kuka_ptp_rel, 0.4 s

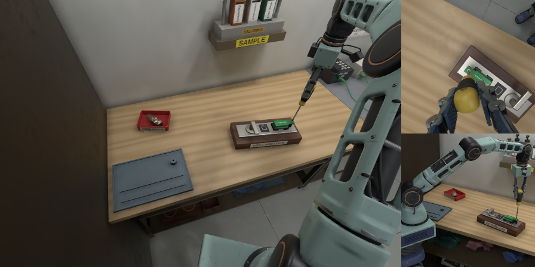R joints 21 50 23 55 -19 77 107, 659 -122 264, 0 -2 -100, -94 33 -1, 31. Torso joints 404. Base. Head 12 51. Camera -6 151 735, 62 13 -78, 21 -98 0

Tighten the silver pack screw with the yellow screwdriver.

PTP_REL {A1 -3.48, A2 1.33, A3 -7.33, A4 -3.83, A5 5.98, A6 2.24, A7 43.22}
GRIP(0.4)
